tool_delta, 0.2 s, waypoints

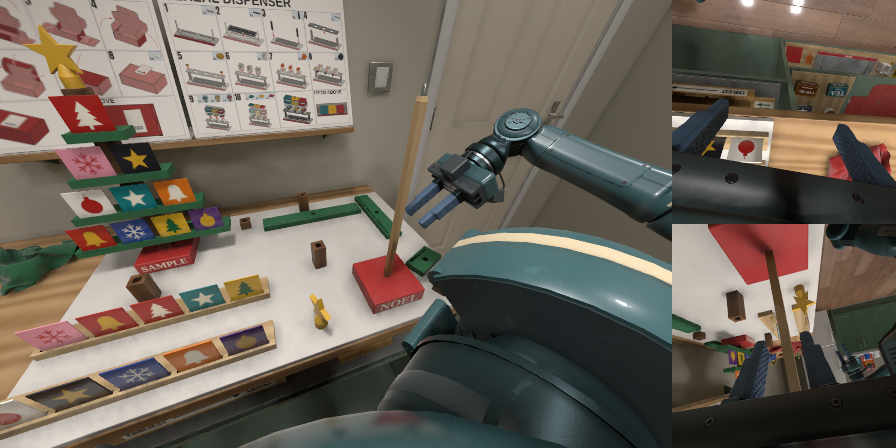R 157 236 354, -72 65 -25, 31 -1 -95, 34. L -443 294 -79, -17 97 19, -96 -12 -25, 110. Base. Head -44 36. Camera 439, 0 59 81, 100 0 0

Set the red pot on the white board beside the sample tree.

R495500535500501500500 L500500500 B500500500
